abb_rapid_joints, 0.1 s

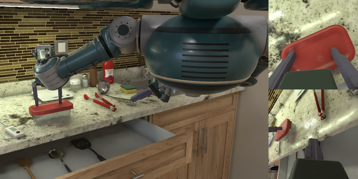R joints 56 2 -86 79 -128 26 -114, 336 220 1006, 21 84 -50, 35 -55 -76, 0. L joints -21 58 42 84 58 -81 0, 260 565 997, 33 16 -93, 44 -90 0, 80. Torso joints 665. Camera -714 71 1328, 96 14 -26, 14 -99 1
T_ROB_R: MoveAbsJ [55.7,1.8,-86.4,79.2,-127.5,26.3,-114.3], vmax, fine, tool0;
T_ROB_R: g_MoveTo 0.0;
T_ROB_L: MoveAbsJ [-21.1,58.3,42.1,84.4,58.3,-80.9,0.0], vmax, fine, tool0;
T_ROB_L: g_MoveTo 80.0;
Set_torso [665.2];

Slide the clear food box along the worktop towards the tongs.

T_ROB_R: MoveAbsJ [55.7,1.9,-86.4,79.3,-127.6,26.3,-114.3], vmax, fine, tool0;
T_ROB_R: g_MoveTo 0.3;
T_ROB_L: MoveAbsJ [-20.7,57.5,40.7,83.6,57.7,-79.2,-0.4], vmax, fine, tool0;
